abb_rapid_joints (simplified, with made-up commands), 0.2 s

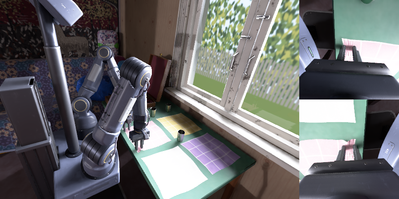R joints -29 31 -8 133 -32 29 -37, 303 -104 13, 0 0 -100, -100 1 0, 23. L joints -13 34 15 130 -48 37 -21, 307 85 13, 0 0 -100, 100 -2 0, 21. Torso joints 418. Base. Camera -26 -688 669, 49 75 -45, 85 -52 6
T_ROB_R: MoveAbsJ [-29.4,30.8,-7.6,132.5,-31.9,28.6,-37.1], v10, fine, tool0;
T_ROB_R: g_MoveTo 22.9;
T_ROB_L: MoveAbsJ [-13.1,33.7,14.8,130.3,-47.7,36.6,-21.3], v10, fine, tool0;
T_ROB_L: g_MoveTo 21.4;
Set_torso [418.1];
Set_base [0.0,0.0,0.0];

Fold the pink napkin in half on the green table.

T_ROB_R: MoveAbsJ [-29.4,31.2,-7.8,132.6,-32.0,28.2,-37.0], v10, fine, tool0;
T_ROB_R: g_MoveTo 17.8;
T_ROB_L: MoveAbsJ [-13.2,33.9,14.6,130.2,-48.0,36.3,-21.2], v10, fine, tool0;
T_ROB_L: g_MoveTo 17.8;
Set_base [0.1,0.1,0.0];
